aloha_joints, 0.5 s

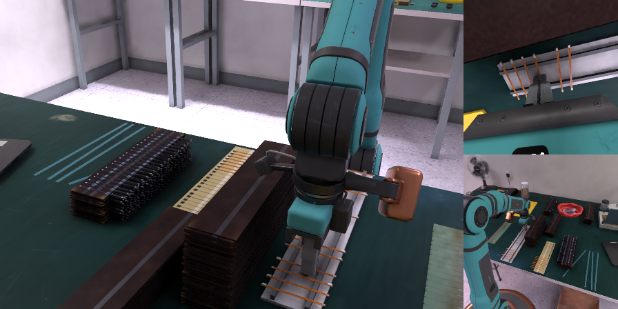R joints -2 3 116 0 60 -85, 642 16 23, 0 0 -100, -100 6 0, 2. Camera 1165 100 470, -82 -33 -47, -37 93 1
[-0.028, 0.059, 2.029, 0.000, 1.054, -1.486, 0.02]

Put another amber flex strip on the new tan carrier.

[-0.034, 0.038, 2.030, 0.000, 1.075, -1.480, 0.00]
